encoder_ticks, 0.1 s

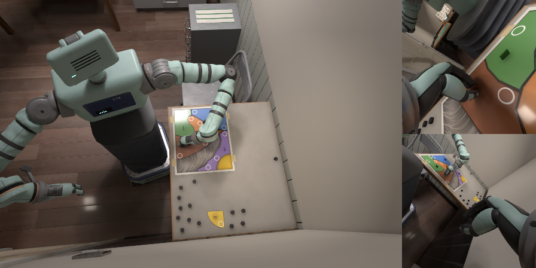R joints 59 71 -17 117 142 -104 19, 401 -198 283, 0 1 -100, 27 96 0, 15, tips 13 25 105, 18 53 105, 3 54 105. L joints 13 79 -25 126 128 -76 -52, 287 258 23, 2 -4 -100, 28 96 -3, 15, tips 12 -26 105, 18 -53 106, 3 -53 105. Torso joints 252. Base. Camera 648 151 1137, -33 17 -93, 36 93 4
2717,2852,1858,3383,3663,870,2262,15,13,25,105,18,53,105,3,54,105,2192,2944,1766,3482,3501,1178,1457,15,12,-26,105,18,-53,106,3,-53,105,252,0,0,2048

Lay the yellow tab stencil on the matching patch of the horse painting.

2716,2852,1858,3383,3663,870,2262,15,13,26,104,18,53,105,3,54,105,2197,2961,1778,3491,3521,1177,1466,16,12,-25,104,18,-53,106,3,-53,105,252,0,0,2048
